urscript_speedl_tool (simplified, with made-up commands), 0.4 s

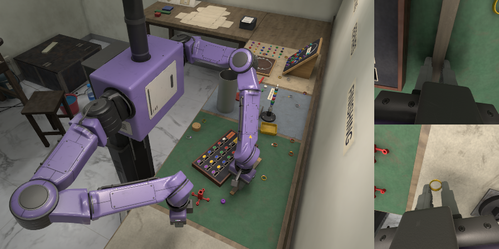R -34 818 366, 0 100 0, 3 0 -100, 20. L 209 916 562, 0 100 0, 76 0 -66, 19. Base. Camera 930, -1 70 71, 100 1 0

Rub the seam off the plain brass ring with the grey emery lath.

right: speedl(in_tool([0.019, -0.021, 0.001, 0.07, 0.03, -0.11]), a=5)
right: rq_move(255)
left: speedl(in_tool([0.000, 0.000, -0.008, 0.00, 0.00, 0.00]), a=5)
left: rq_move(143)
set_base([0.000, 0.000, 0.000])
